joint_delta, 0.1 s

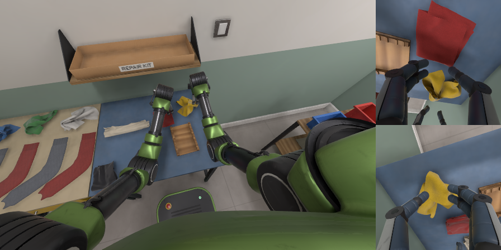R joints -3 27 88 -9 -74 -167, 690 -203 874, 3 0 -100, -98 18 -3, 36, tips 0 -27 146, 12 26 146, -12 26 147. L joints -26 28 87 -22 -78 -141, 649 -19 878, 7 -9 -99, 97 23 5, 38, tips 0 28 146, 12 -27 147, -12 -27 147. Torso joints 559. Base. Camera 102 -17 1550, 51 -12 -85, -23 -97 0

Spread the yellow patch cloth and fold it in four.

R509497489493502507499t500500500i500500500m500500500 L500500500500500500501t500500500i500500500m500499500 B500500500
